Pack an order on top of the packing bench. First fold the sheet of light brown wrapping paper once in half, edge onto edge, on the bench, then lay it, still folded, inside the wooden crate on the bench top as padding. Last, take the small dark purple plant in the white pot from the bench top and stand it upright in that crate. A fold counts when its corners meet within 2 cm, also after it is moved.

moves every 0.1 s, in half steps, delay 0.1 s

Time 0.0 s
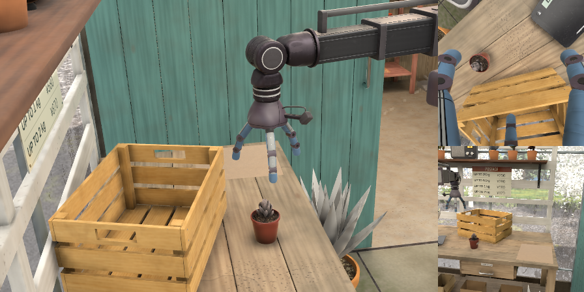C523 R522625518500600500415500447142t500418647i571541647m429541647e546563526

hold
R500500507500502500500t500506500i495497500m505497500
R498500520500506500500t500512500i490494500m510494500
R496500547500516500500t500511500i490494500m510494500
R495500576500526500500t500503501i497498501m503498501
R492500603500534500500t500510502i485491503m515491503
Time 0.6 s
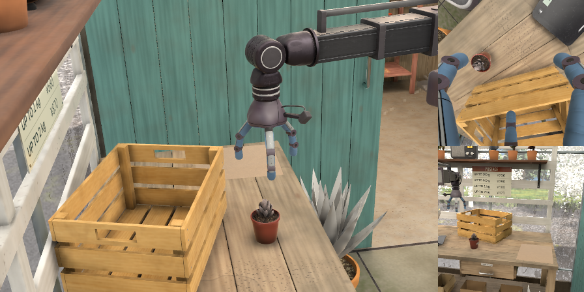C523 R521625524500600500412500453125t500429647i561535647m439535647e545563531

R490500623500540500500t500499499i498499499m502499499
R489500633500544500500t500499498
R488500638500546500500t500499499i501501499m499501499
R488500638500546500500t500514501i484491500m516491500
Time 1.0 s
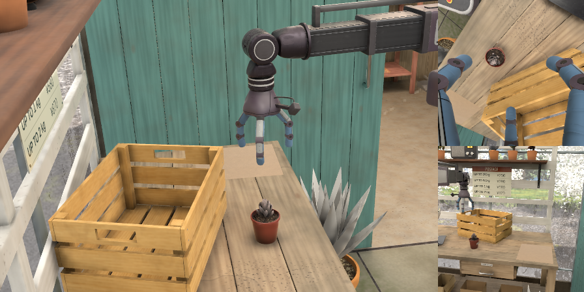C523 R519625545500600500403500475118t500431647i557533647m443533647e544563549

R488500638500544500500t500501500i502501500m498501500
R490500637502544499500
R490500637503544501500
R490500637503546501500
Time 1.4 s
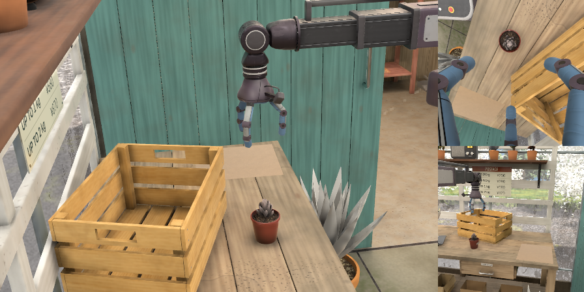C523 R518625565500600499400500498116t500433647i556532648m444532648e542563569

R490500637501546502500
R490500637500546500500
R490500637500546500500
R488500638502546499500
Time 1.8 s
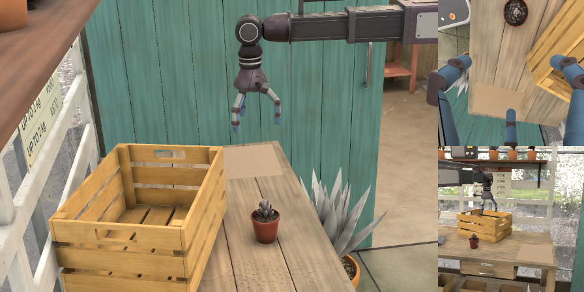C523 R516625591500600499404500527120t500432647i559534647m441534647e541563588

R487500637502544499500
R487500637502544499500
R490500637500544500500
R490500637500546500500
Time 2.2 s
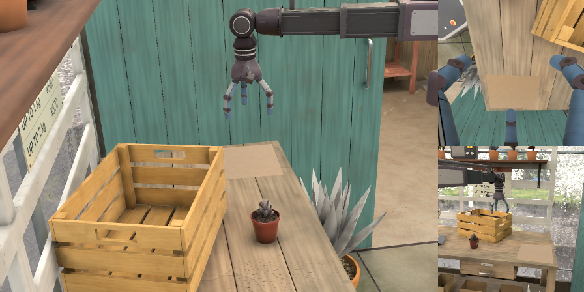C523 R514625611500600500412500548120t500432647i559534647m441534647e538563608

R490500637501546502500
R490500637503546501500
R488500638503546501500
R490500637500544500500
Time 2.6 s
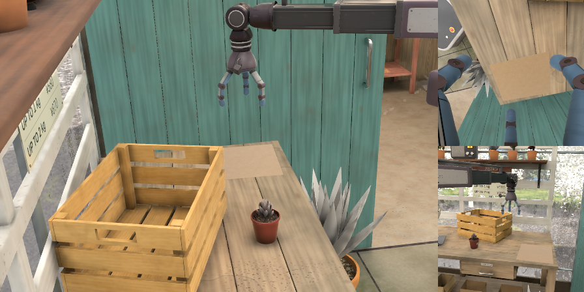C523 R512625634500600500428500569120t500432647i559534647m441534647e535563628

R488500638500544500500
R489500636500544500500
R489500636502546499500
R488500631502544499500
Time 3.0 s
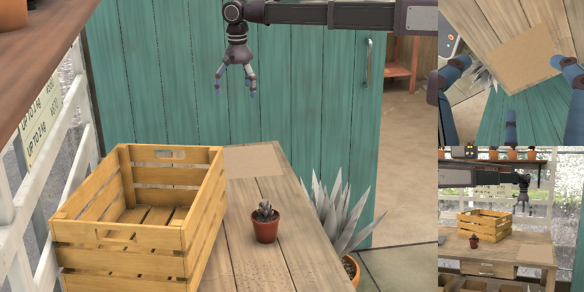C523 R510625659500600500451500587120t500432647i559534647m441534647e532563648

R490500626500542500500
R492500603500534500500
R495500576500524500500
R496500544502514499500
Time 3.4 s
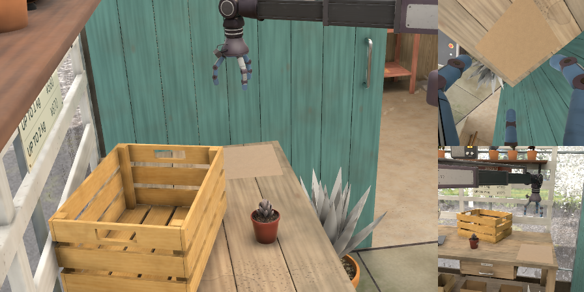C523 R508625676500600499469501595120t500432647i559534647m441534647e529563665

hold
R500500507
hold
hold
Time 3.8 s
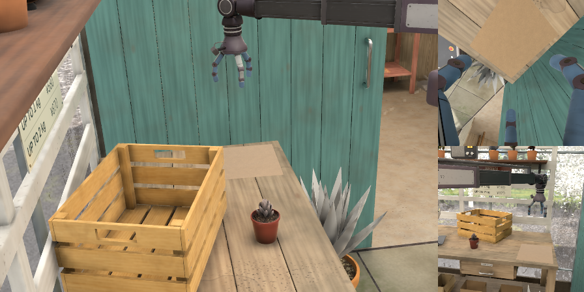C523 R508625680501600500473500596120t500432647i559534647m441534647e529563667

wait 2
R500506500
R500516500e503516501
R500528500e503530501
R500542500e503540501
R500554500e503550501
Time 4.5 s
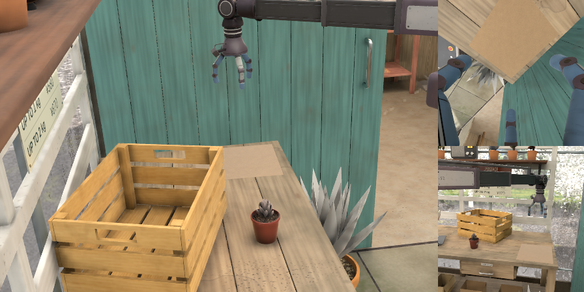C523 R508628680501600500473500596120t500432647i559534647m441534647e529567667

R500566500e503556501
R500572500e503558501
R500572500e503558501
R500570500e503558501
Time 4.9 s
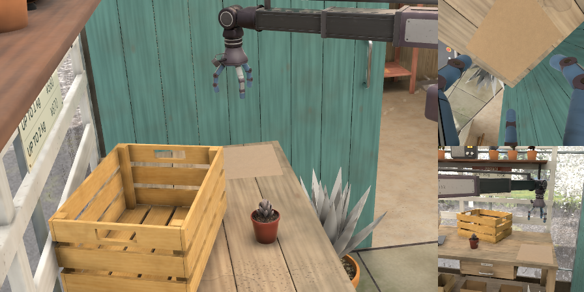C523 R508637680501600500473500596120t500432647i559534647m441534647e529577667

R500572500e503558501
R500572500e503558501
R500572500e503558501
R500570500e503558501
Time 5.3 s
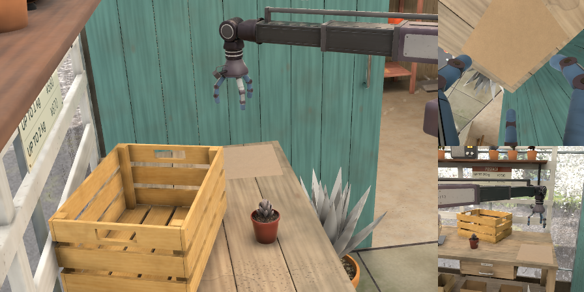C523 R508649680500600500473500596120t500432647i559534647m441534647e529587667

R500574500e503558501
R500572500e503558501
R500570500e503558501
R500572500e503558501
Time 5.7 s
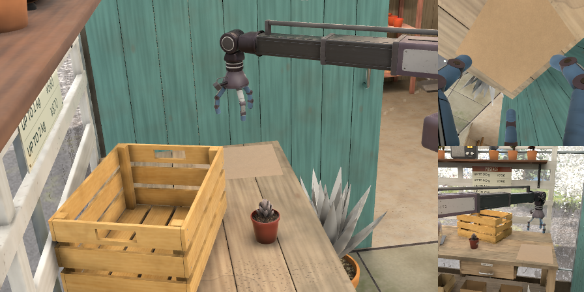C523 R508658680500600500473500596120t500432647i559534647m441534647e529597667

R500572500e503558501
R500570500e503558501
R500570500e503558501
R500572500e503558501
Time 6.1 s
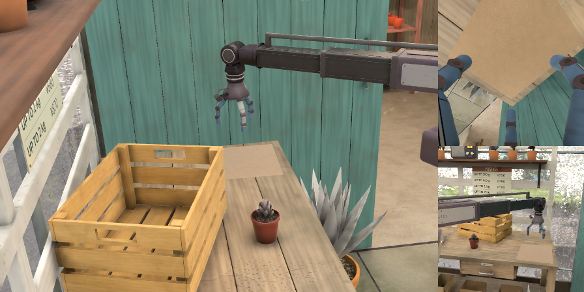C523 R508667680500600500473500596120t500432647i559534647m441534647e529607667

R500570500e503558501
R500564500e503558501
R500554500e503554501
R500540500e503540501
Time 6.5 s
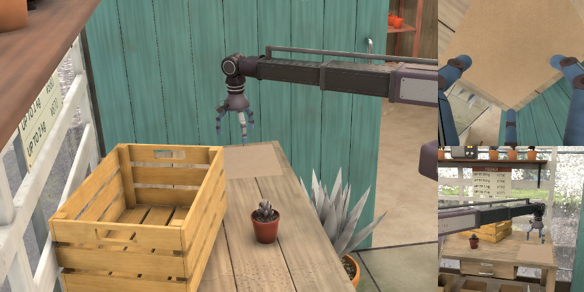C523 R508678680501600500473500596120t500432647i559534647m441534647e529617667

hold
hold
hold
hold
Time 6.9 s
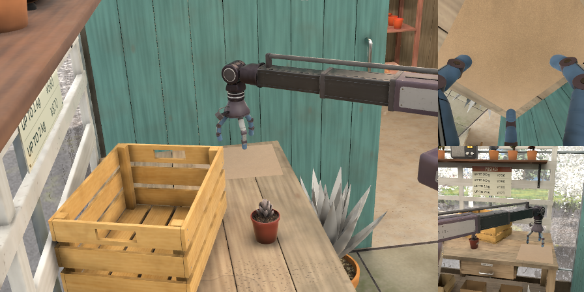C523 R508681680501600500473500596120t500432647i559534647m441534647e529620667

R500502500
R500514500e503514501
R500532500e503532501
R500554500e503548501
R500568500e503556501
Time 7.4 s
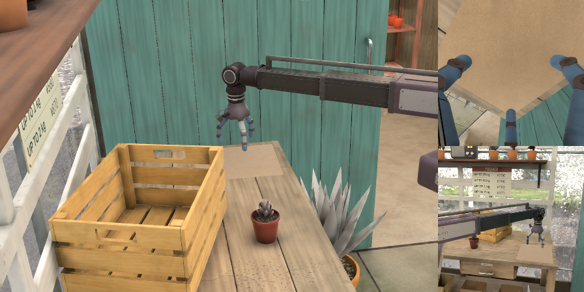C523 R508685680501600500473500596120t500432647i559534647m441534647e529623667

R500572500e503558501
R500572500e503558501
R500570500e503558501
R500562500e503558501
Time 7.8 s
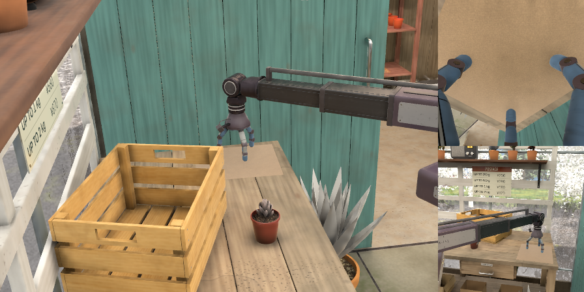C523 R508695680500600500473500596120t500432647i559534647m441534647e529634667

R500544500e503544501
hold
hold
R500500500500500500500
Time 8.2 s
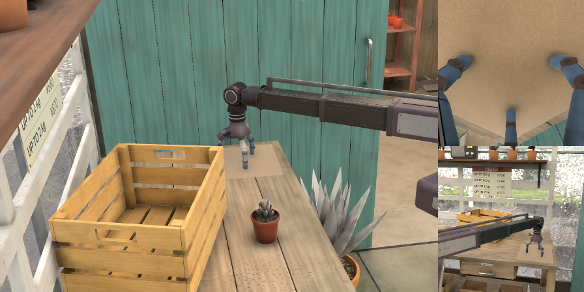C523 R508701680500600501473499596120t500432647i559534647m441534647e529639667

R500500500
Rm499500499
Ri500500499
hold
R500502500
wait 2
R500502500i500500501
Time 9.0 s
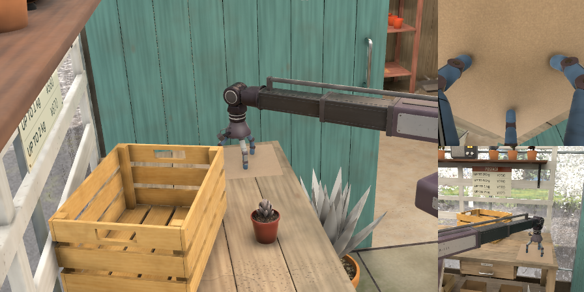C523 R508701680500600500473500596120t500432647i559534646m441534646e529639667

hold
Rm501500501
hold
hold
R507502503
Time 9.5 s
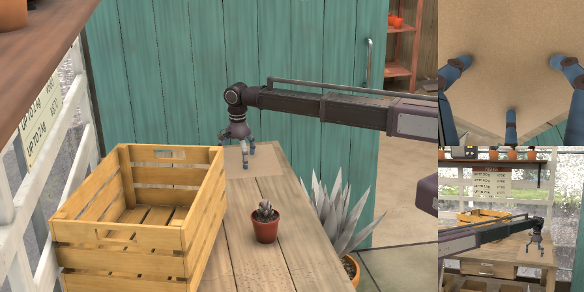C523 R508701680500600500473500596120t500432647i559534647m441534647e529639667

R516502504
R536502506499498498500t500499500
R556502508499496498500
R571502509m499498500
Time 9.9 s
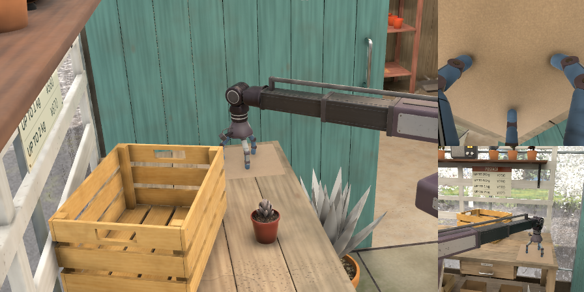C523 R513701681500600501472500596120t500433647i561534646m443536647e533639667

R572502508499494498500
R560502506i497501501m497497501
R544502506t500498500
R526502505m496496501
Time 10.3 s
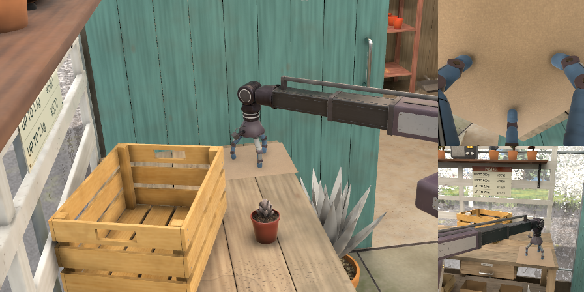C523 R522701682500600501470499595121t500432647i561534646m443535647e542639667

Ri496500501m496496500
Rm496496500
hold
Ri496501501m496496500
hold
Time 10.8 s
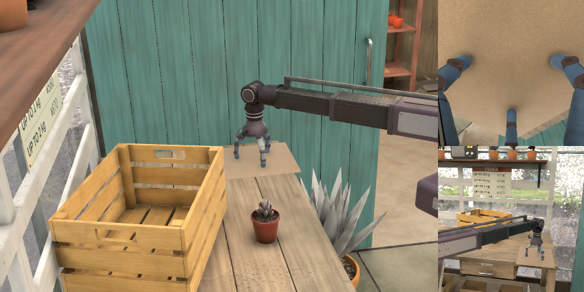C523 R523701682500600501470499595121t500432647i560534646m442534647e544639667

R503498501i495501501m496496500
R503486501m496496500e504484502
R503472501e502470503
R502462499i498499500m501501500e499464503
R500470500t500501500i502499500m502503500e499470503
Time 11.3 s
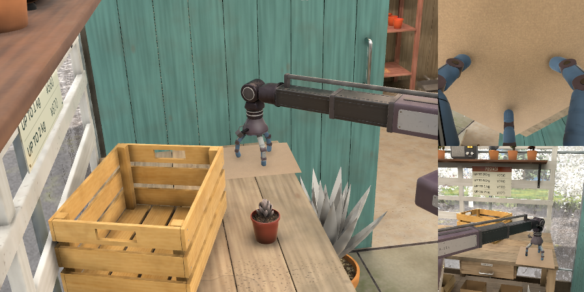C523 R524697682501600500470500595120t500431647i556535647m438531647e544636668

Ri503499499m503503500
hold
hold
hold
Rt500513501i488493501m511494501
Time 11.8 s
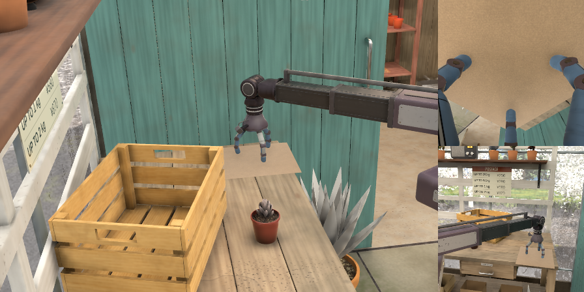C523 R524696682501600500470500595120t500432647i558534646m441534647e544634668

Rt500524502i483490501m516491501
Rt500517504i485491501m515492501
R500500500t500526498i490494499m511494499
Rt500530492
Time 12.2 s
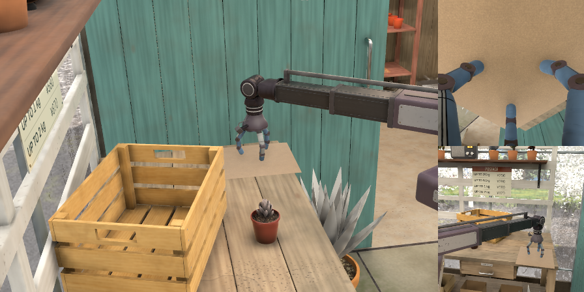C523 R524696682501600500470500595083t500452650i543525647m456526648e544634668

Rt500530490
Rt500527486
Rt500522488
Rt500518489
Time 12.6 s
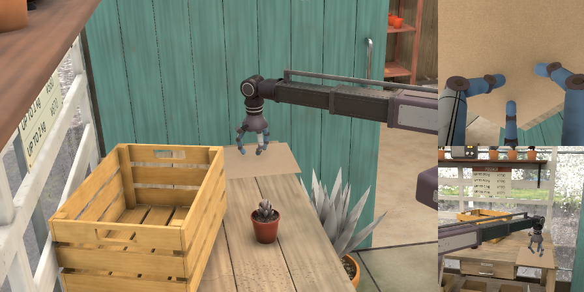C523 R524696682501600500470500595051t500491636i539523646m461523647e544634668

Rt500515491
Rt500514491
Rt500513491
Rt500513490
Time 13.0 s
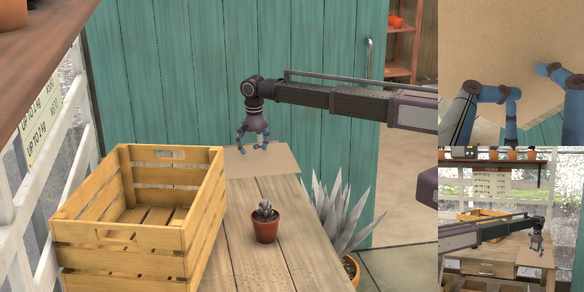C523 R524696682501600500470500595054t500514623i539523646m461523647e544634668

Rt500512482
R504500500499500503500t500510486
R509500499499502505500t500505491
R521498499497504514500t500502494
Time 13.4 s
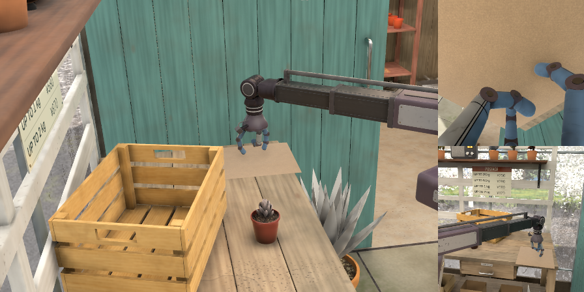C523 R524696682500600500470500595063t500526607i539523646m461523647e545634668

R532498499495506522500
R548494502494508529500t500500495
R557490501494508536500t500500496
R563484499492510540500
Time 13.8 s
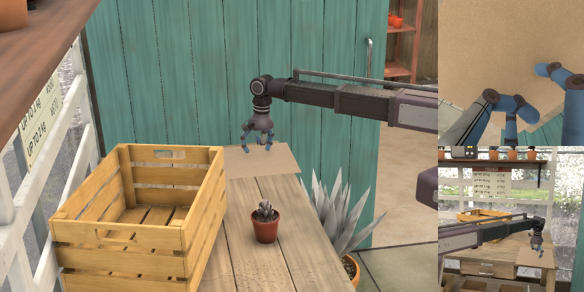C523 R530695682485599497474499597063t500527600i539523646m461523647e559634668

R566478500491510543500
R566472500491512543500
R566468500492510545500t500500501
R567462499492510545500
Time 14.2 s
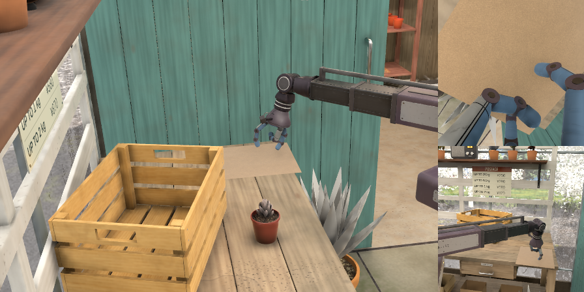C523 R539691682464593494479498598063t500527599i539523646m461523647e582634668

R568456501492510545500t500501502
R568452501491512543500
R564448501492512540500t500501502
R554452500493510535500
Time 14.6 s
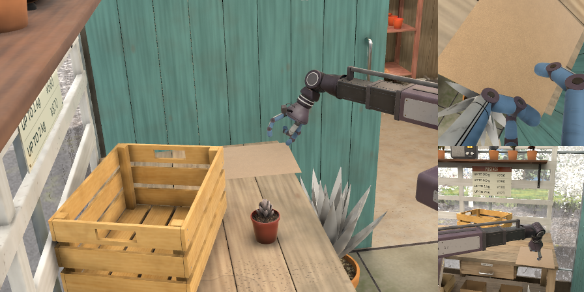C523 R551683682439579493487499599064t500528601i539523646m461523647e604634667

R539462499495506526500t500500501
R525476499497504518500
hold
hold
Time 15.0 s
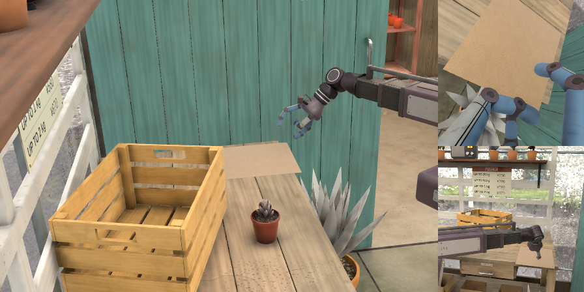C523 R556677682430571493490500600064t500528602i539523646m461523647e614634666

hold
hold
hold
R500504500
R500516500e498516501
